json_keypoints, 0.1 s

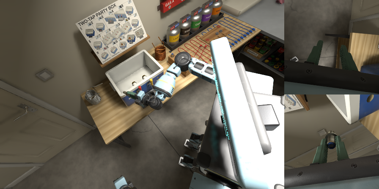R 612 -68 299, 99 -4 -16, -15 21 -97, 20. L 405 410 308, 48 11 -87, 74 -58 34, 41. Base. Camera 234 216 1079, 33 -35 -87, -89 -44 -16
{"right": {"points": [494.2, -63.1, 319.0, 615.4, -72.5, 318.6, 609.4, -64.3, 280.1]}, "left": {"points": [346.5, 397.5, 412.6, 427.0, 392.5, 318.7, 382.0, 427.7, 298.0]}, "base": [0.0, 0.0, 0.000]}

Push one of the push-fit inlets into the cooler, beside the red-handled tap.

{"right": {"points": [500.4, -29.5, 252.5, 616.1, -63.0, 250.9, 614.8, -60.6, 231.1]}, "left": {"points": [346.4, 397.6, 413.1, 426.8, 392.1, 319.1, 382.0, 427.5, 298.4]}, "base": [-0.1, 0.0, 0.000]}
